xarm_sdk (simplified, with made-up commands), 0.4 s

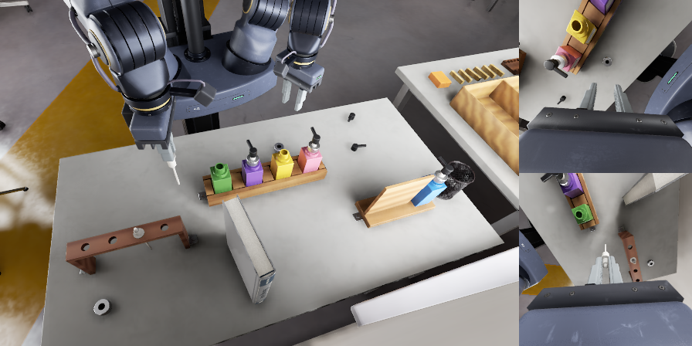R 464 -207 271, 0 0 -100, 92 -39 0, 11. L 362 137 192, 0 -1 -100, -92 -38 0, 32. Base. Camera 826 -215 693, -48 28 -83, 44 90 5
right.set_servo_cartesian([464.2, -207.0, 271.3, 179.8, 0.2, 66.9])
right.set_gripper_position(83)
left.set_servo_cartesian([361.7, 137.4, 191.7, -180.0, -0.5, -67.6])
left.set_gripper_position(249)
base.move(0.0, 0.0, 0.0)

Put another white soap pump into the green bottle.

right.set_servo_cartesian([444.5, -104.5, 265.5, 179.9, 0.0, 66.9])
right.set_gripper_position(47)
left.set_servo_cartesian([360.4, 140.5, 189.0, -179.8, 0.0, -65.6])
base.move(0.0, 0.1, 0.0)
